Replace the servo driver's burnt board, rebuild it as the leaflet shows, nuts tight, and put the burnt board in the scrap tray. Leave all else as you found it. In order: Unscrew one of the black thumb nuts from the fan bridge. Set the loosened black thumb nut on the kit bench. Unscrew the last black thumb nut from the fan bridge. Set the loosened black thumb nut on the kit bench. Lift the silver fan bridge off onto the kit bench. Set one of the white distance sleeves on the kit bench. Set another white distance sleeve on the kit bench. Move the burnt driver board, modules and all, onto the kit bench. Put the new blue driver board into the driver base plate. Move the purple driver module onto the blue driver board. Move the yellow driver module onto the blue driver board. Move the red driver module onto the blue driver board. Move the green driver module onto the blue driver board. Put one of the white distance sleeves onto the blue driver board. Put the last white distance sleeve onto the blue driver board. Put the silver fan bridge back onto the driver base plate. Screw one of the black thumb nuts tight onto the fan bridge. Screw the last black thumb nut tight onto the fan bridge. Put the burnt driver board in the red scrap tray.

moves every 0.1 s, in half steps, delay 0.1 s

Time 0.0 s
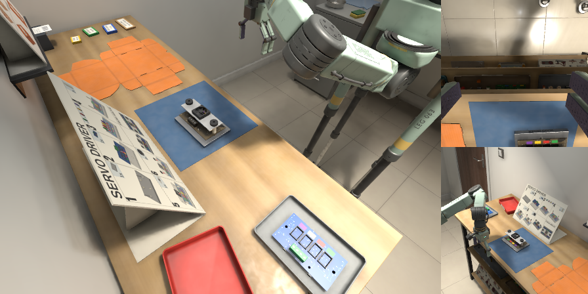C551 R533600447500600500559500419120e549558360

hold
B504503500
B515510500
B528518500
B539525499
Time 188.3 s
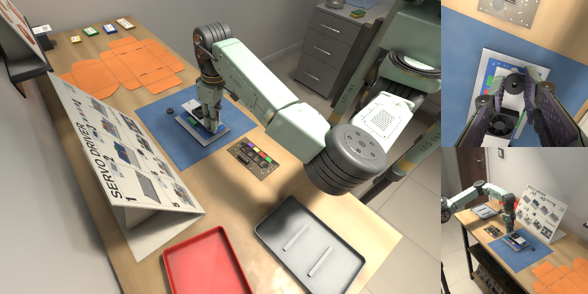C551 R497622374499600500436500424024e551577303

hold
hold
R502500500500496500510
R502500500500488500509
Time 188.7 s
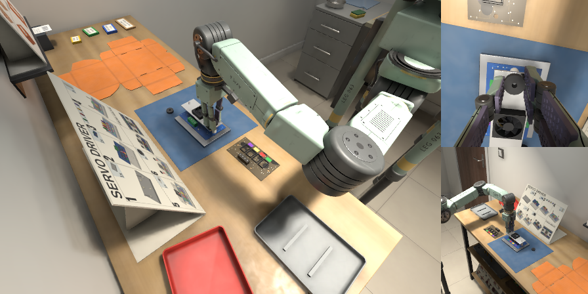C551 R497622374500600500432500427024e551577303

R500500500500452500500
R498500500500416500500
R500500500500396500500
R500500500500392500500
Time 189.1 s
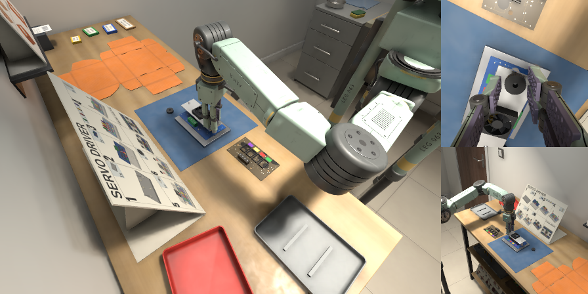C551 R497622374500600500461500408033e551575303

R500500500500392500500
R500500498500392500500
R500500500502392500500
R500500500502390500500
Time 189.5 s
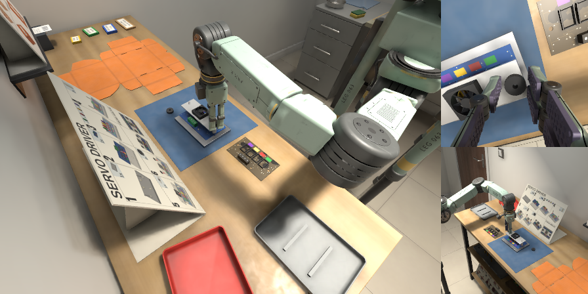C551 R497622374500600499540499409033e553570303

R500500500500392500500e510464506
R500498500500392500500
R500498500500390500500e504490502
R498500498500390500500e500502500
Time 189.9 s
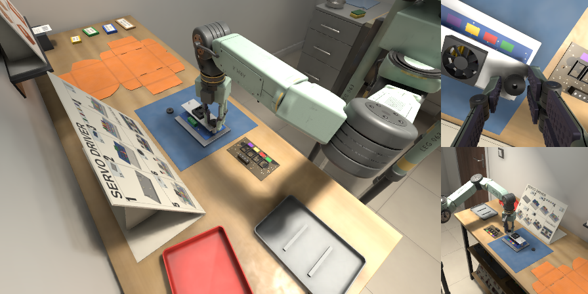C551 R497622374500600500595500468033e555563304

R498502498500390500500e502498500
R500498500500390500500e500504498
R502500500500390500500
R500502500500392500500e498506498
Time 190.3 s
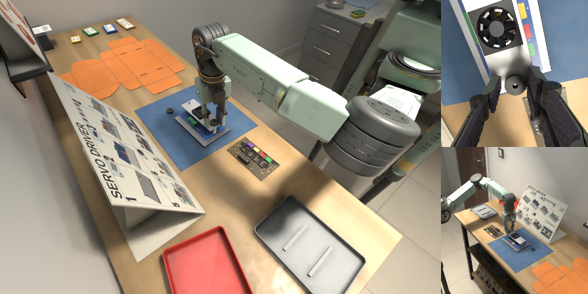C551 R497622374500600500587500549033e555563304

R500500500500392500500e498506498
R500500500500392500500e502496500
R500498500500390500500e500502500
R502500500500392500500
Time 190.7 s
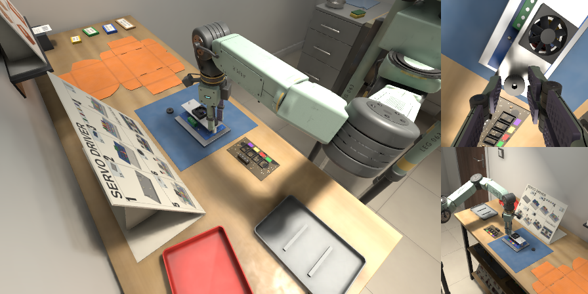C551 R497622374500600500523500597033e555563304

R500500500500390500500e500500500
R500500500500390500500e498506498
R500502500500390500500e500500500
R500500500500390500500e498504500
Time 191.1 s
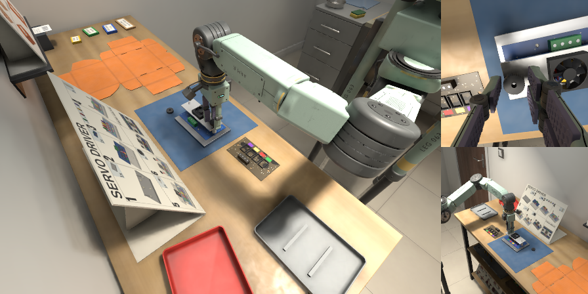C551 R497622374500600500444500583033e555563304

R502498500500390500500
R500500500500392500500e504480506
R500500500500390500500
R500500502500398500500
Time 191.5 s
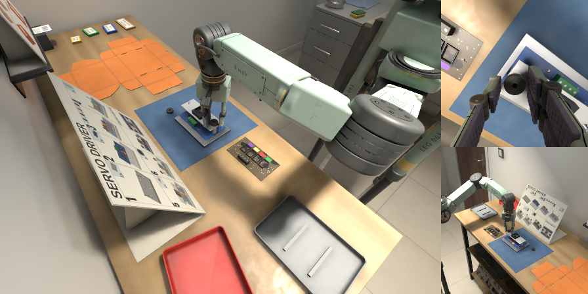C551 R497622374499600500401499516033e556561304

R500500500500436500500
hold
hold
R500500500500500500500
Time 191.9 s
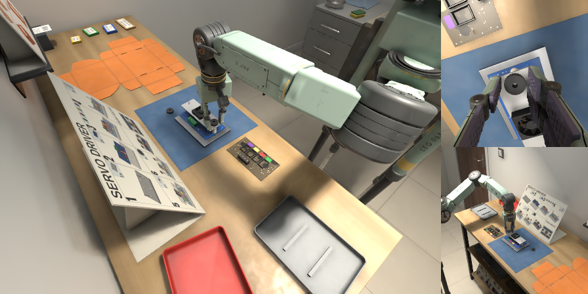C551 R497622374500600500406499467033e557557306

hold
hold
R500500500500502500487
R500500500500512500500
R500500500500548500500
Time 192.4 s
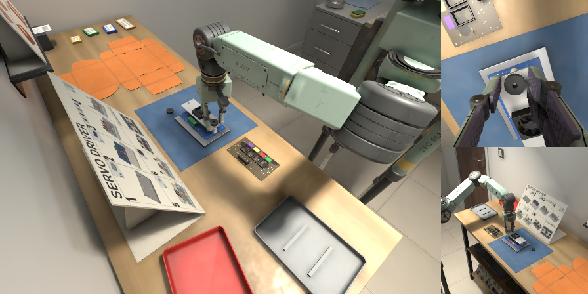C551 R497622374500600500405499468031e557557306

R500500500500584500500
R500500500500600500500
R500500500500606500500e488538492
R500500500500610500500
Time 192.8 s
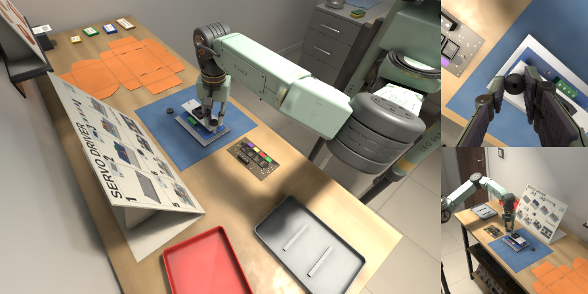C551 R497622374500600500405500530024e556561304

R500500500500608500500
R498500500500608500500
R498500500500610500500
R498500500500610500500
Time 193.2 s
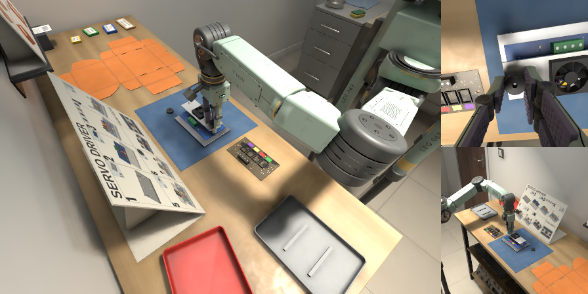C551 R497622373500600500457500590024e554568303

R498500500500608500500e490530500
R498500500500608500500
R498500502500608500500
R498500502500610500500e498506500
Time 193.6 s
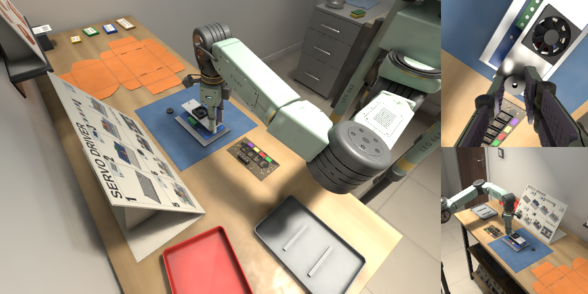C551 R497622373500600500547500588024e552576303

R500500502500610500500e502492500
R500500502500610500500
R500500502500608500500
R500500502500610500500e502494500
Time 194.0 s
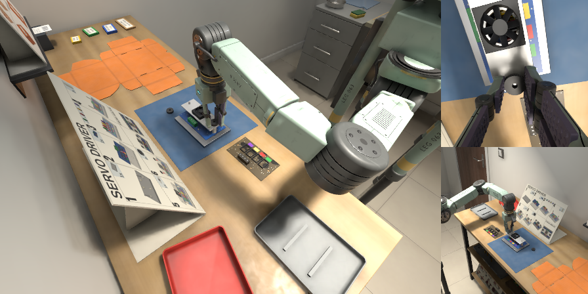C551 R497622373500600500594500535024e551575303

R500500502500608500500
R500500502500608500500
R500500502500610500500e498506500
R500500502500608500500e504484500
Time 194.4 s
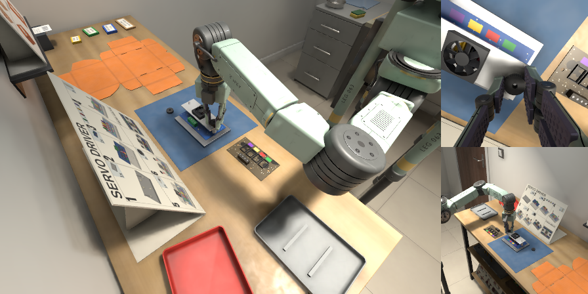C551 R497622374500600500584500446024e551576303

R500500502500608500500
R500500500500608500500
R500500500500608500500e500496502
R500500500500610500500e504486500
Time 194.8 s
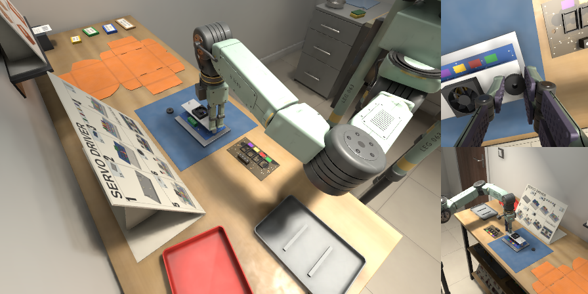C551 R497622374500600500528500404024e551577303

R500500500500608500500
R500500500500606500500
R500500500500602500500
R500500500500564500500
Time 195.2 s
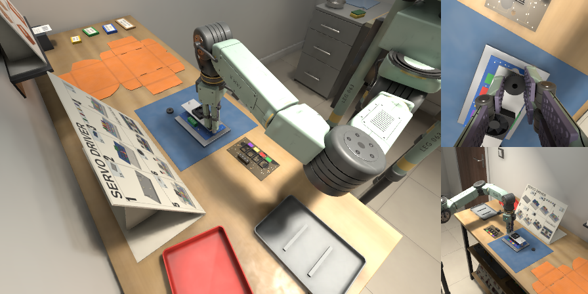C551 R497622374500600500441500419023e551578303

hold
hold
hold
R500500500500498500510
R500500500500490500509
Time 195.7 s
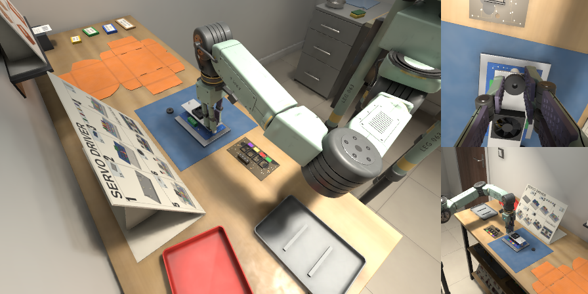C551 R497622374500600500434500425023e551579303

R500500500500454500500
R500498500500416500500
R500500502500396500500
R500500500500392500500
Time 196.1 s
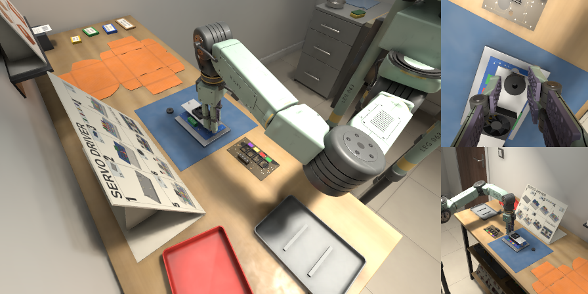C551 R497622374500600500462500407033e551576303

R500500500500390500500
R500500500500392500500
R498500500500390500500
R498500500502392500500
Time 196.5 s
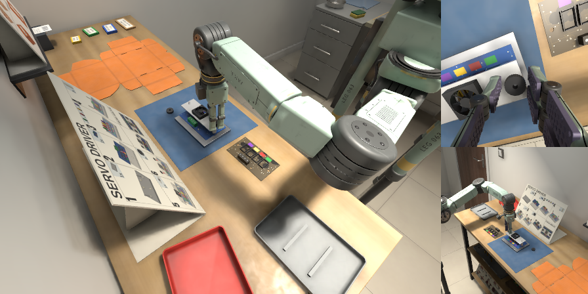C551 R497622374500600499542500409033e553571303

R500500498502392500500
R500500498500392500500
R500498500500390500500
R500498500500392500500e506484502
